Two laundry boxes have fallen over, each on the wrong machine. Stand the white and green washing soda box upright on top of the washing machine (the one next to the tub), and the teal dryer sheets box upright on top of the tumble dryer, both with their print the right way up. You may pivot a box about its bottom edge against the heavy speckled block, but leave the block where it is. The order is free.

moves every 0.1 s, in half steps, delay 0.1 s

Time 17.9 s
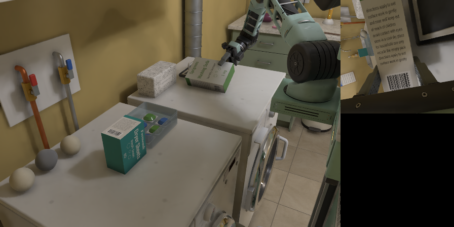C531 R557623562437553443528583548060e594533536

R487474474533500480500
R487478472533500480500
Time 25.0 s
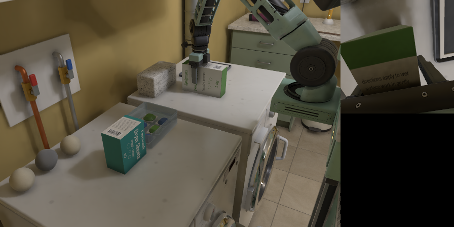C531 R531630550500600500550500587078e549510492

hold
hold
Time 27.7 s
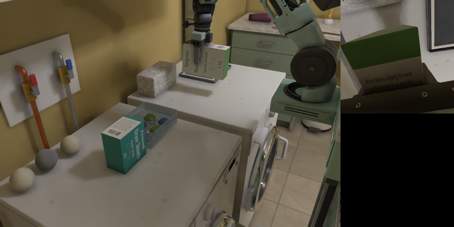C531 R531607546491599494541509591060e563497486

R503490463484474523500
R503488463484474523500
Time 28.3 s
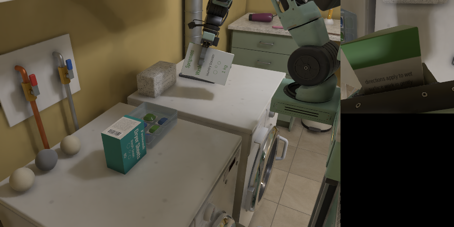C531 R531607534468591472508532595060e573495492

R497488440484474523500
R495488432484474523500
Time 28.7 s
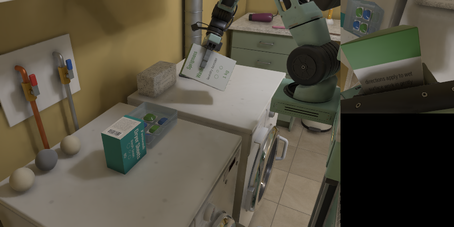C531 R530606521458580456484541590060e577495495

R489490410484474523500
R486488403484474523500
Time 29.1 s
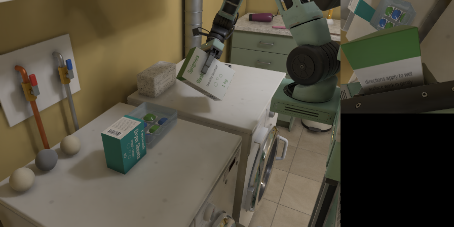C531 R526605502455566440459545579060e576495496

R481490388484476523500e482510503
R481490388484476523500e478512504
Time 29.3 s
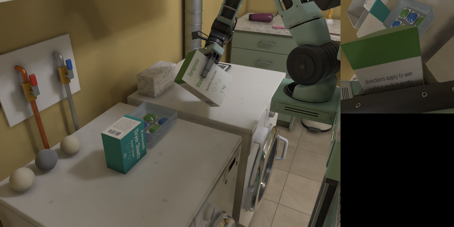C531 R524604491455558432447545572060e575496497

R482490392484474523500e473518507
R483490397484474523500e469526510
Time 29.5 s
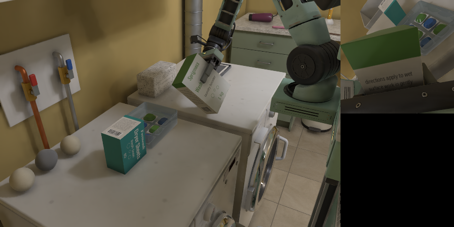C531 R522604479456550425437543565060e572498498

R486490405484474525500
R488492417484474525500
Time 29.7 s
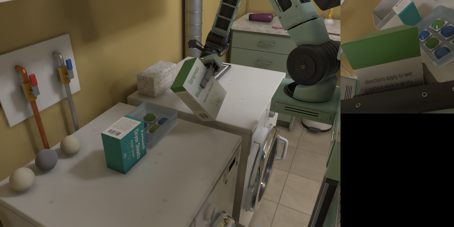C531 R520603468460541418427540556060e569501499

R488492427484474523500
R490494437484474523500
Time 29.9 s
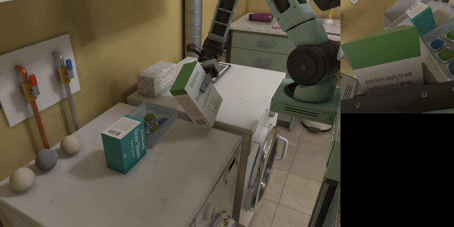C531 R518603460464533413419535547060e565504501

R494494444484474525500
R496494458484474525500
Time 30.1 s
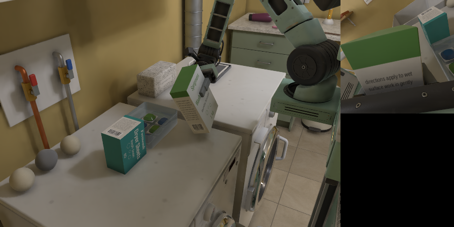C531 R517603454470525408412529537060e561509504

R498496466484474523500
R499496472484474523500
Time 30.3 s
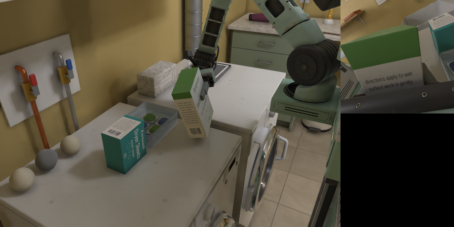C531 R516603450477517404406522526060e557514506

R500496476484474525500
R500496478484476525500e467544510
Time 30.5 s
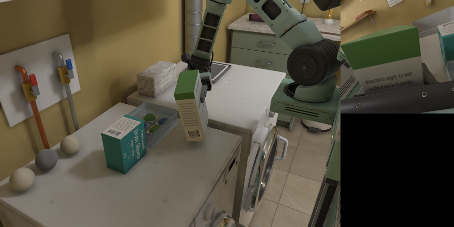C531 R516603447486510401402515515060e554519508

R500502480486480523500e467542506
R499516484491486516500
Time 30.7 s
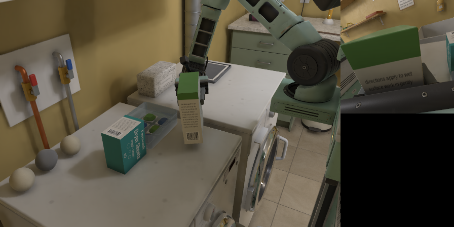C531 R516603445494504400400506506060e550523509

R500528490495492507500
R501520496496496503500
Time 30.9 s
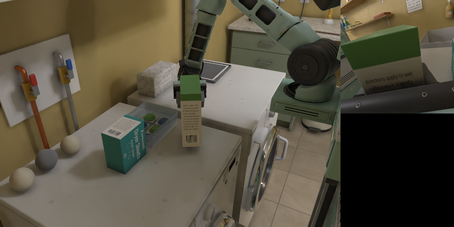C531 R516606444498501400400501502060e548528510

R502504498
hold
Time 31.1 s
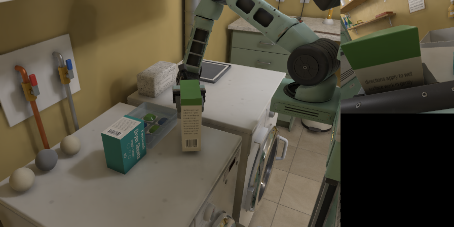C531 R516608444500500400400500500060e547529510

hold
R502506498
R502518498
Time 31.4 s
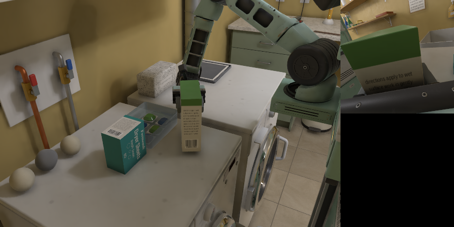C531 R516608444500500400400500500060e547529510

R502522498
R502522498500500502538
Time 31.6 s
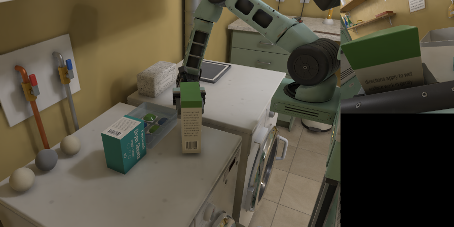C531 R516611443500500400400500500060e546532511

R502512498
hold
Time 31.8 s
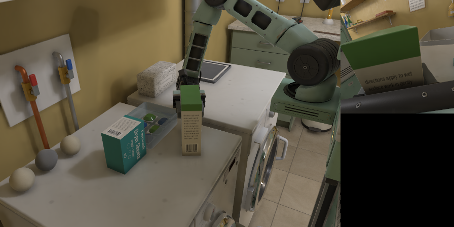C531 R516613443500500400400500500060e546533512

hold
R502504498500500500500
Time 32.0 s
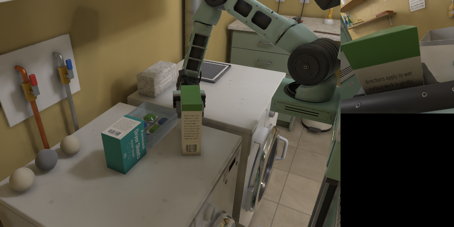C531 R516613443500500400400500500084e545534512

hold
hold
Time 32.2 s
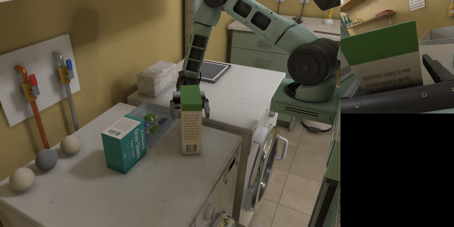C531 R516614443500500400400500500098e545534512

hold
R500496520
R501490547
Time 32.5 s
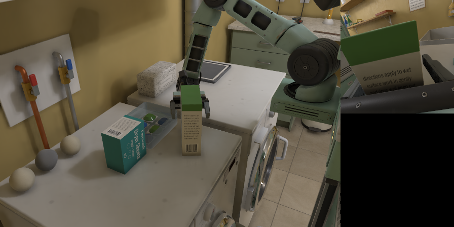C531 R516613445500500400400500500098e546534512

R501486573e521492514
R499480592500500500490e526492518
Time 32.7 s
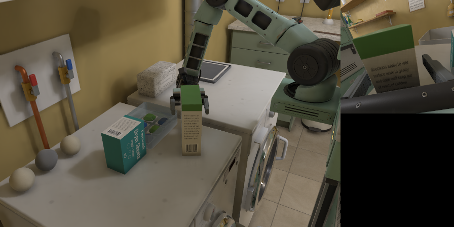C531 R516612453500500400400500500098e548533514

R496472596502502500500e530486517
R490458589506504499500
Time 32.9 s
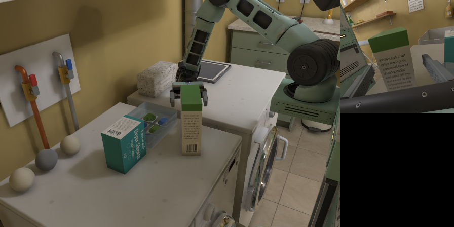C531 R515609464499501400400500501098e552532516

R479434549513508495500
R467414508519512494500
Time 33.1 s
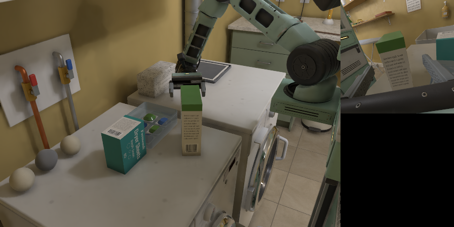C531 R513603470496505400400502504088e555526515

R461402479523514494500
R458404471523516494500
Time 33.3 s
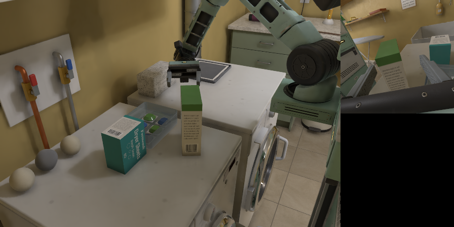C531 R510596469493512401400503508088e557520512

R457406467526516495500e537404414
R457412467528516495500
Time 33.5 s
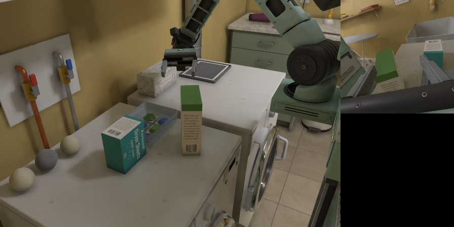C531 R504583466486523404401504515088e563504499

R453434466527518493500
R449464465529520493500
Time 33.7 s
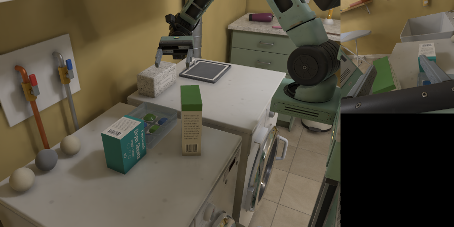C531 R499576462481534408403505522088e567497491

R446504463531522492500
R446538463531522492500
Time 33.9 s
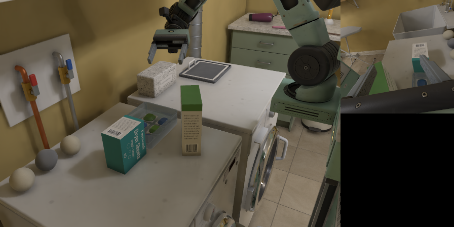C531 R493575458475544414405505530088e568493485

R447570465531522492500
R447588467531520492500
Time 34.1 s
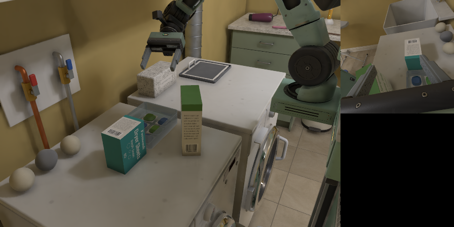C531 R489580456471552420407505536088e567493483

R451594466529518493500
R455588468527518493500
